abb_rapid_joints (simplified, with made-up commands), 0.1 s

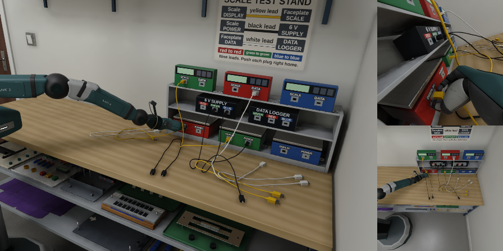R joints -49 83 39 -10 75, 605 690 61, 0 89 -46, 100 -2 -4, 15, tips 15 26 124, 15 69 125, 6 44 73. Torso joints 638. Base. Camera 1174 -456 584, -39 84 -37, 90 44 5
MoveAbsJ [-49.3,82.9,39.5,-9.6,74.6], v10, fine, tool0;
g_MoveTo 14.9;
Set_thumb [14.6,26.2,124.0];
Set_index [15.1,68.8,125.0];
Set_middle [6.0,43.5,73.5];
Set_torso [637.9];
Set_base [0.0,0.0,0.0];

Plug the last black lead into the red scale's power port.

MoveAbsJ [-48.6,78.4,47.9,-13.6,74.6], v400, fine, tool0;
g_MoveTo 22.0;
Set_thumb [16.6,20.1,124.8];
Set_index [15.1,70.8,125.0];
Set_middle [5.7,43.7,73.6];
